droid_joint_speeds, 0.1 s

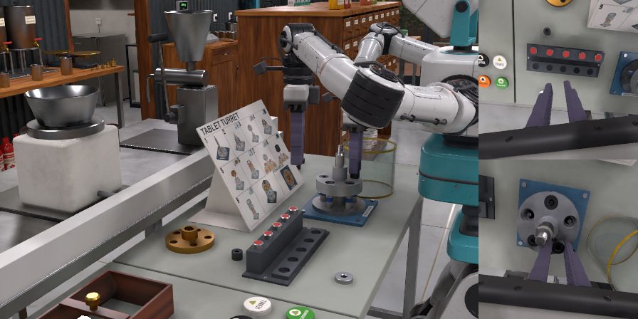R joints 107 19 -103 119 -79 76 -85, 323 -32 124, 0 0 -100, 3 -100 0, 24. L joints 124 71 -102 118 110 -103 63, 359 326 248, 0 0 -100, 26 -96 0, 23. Torso joints 343. Base. Camera -76 1468 614, 43 -85 -29, -89 -45 -2

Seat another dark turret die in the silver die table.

[-0.10, -0.04, -0.09, -0.01, -0.15, -0.07, 0.04, 1.00, 0.00, 0.01, 0.00, 0.00, 0.00, 0.00, -0.01, 0.82, 0.000, 0.000, 0.000, 0.00]
